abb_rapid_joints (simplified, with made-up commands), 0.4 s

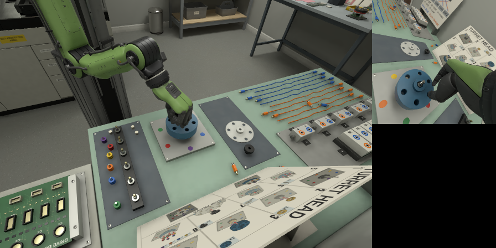R joints 6 3 111 -80 -1, 509 -182 947, 0 -7 -100, 100 1 0, 8, tips 15 31 124, 15 63 126, 7 45 63, -10 42 57. Torso joints 830. Base. Camera 701 -514 1365, -30 60 -74, 87 49 5
MoveAbsJ [6.4,3.2,110.9,-80.0,-1.3], v10, fine, tool0;
g_MoveTo 8.1;
Set_thumb [14.9,31.2,124.2];
Set_index [15.1,63.4,125.5];
Set_middle [6.6,45.2,63.3];
Set_ring [-9.8,42.3,57.3];
Set_torso [830.0];
Set_base [0.0,0.0,0.0];

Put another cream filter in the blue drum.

MoveAbsJ [-9.6,8.8,123.5,-76.5,-1.2], v300, fine, tool0;
g_MoveTo 8.2;
Set_thumb [15.1,31.1,124.3];
Set_index [14.9,63.2,125.2];
Set_middle [6.7,43.8,73.1];
Set_ring [-9.8,40.0,65.4];
